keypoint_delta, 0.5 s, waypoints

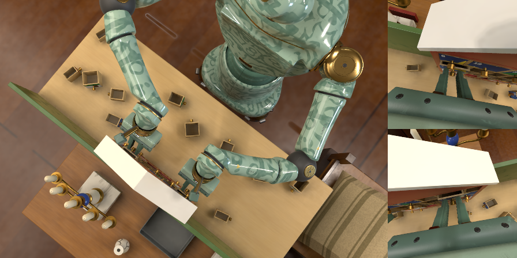R -188 1070 48, -34 83 -44, -79 0 61, 18. L -22 1114 -83, -34 83 -44, -79 0 62, 18. Base. Camera 1335, 0 100 10, 100 0 0

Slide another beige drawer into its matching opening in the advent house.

R497500497500500500500500500 L501499500500500500500500500 B500500500
